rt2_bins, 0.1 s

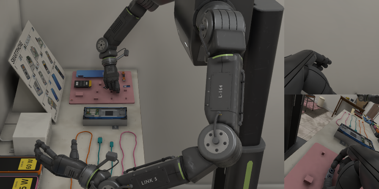R 280 -436 17, -23 6 -97, 12 99 3, 13, tips 14 20 91, 15 56 92, 5 36 58, -8 34 52, -18 34 47. L 511 270 249, 30 -94 17, -91 -34 -23, 81, tips 13 10 103, 18 -89 104, 3 -89 105, -11 -90 102, -24 -88 86. Base. Camera 450 1328 971, -13 -87 -48, -99 14 3

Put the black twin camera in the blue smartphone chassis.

0 128 128 128 126 126 131 224 128 128 128 128 128 128 128 128 128 128 128 128 128 128 128 128 128 128 128 128 128 0 128 128 128 128 128 128 128 128 128 128 128 128 128 128 128 128 128 128
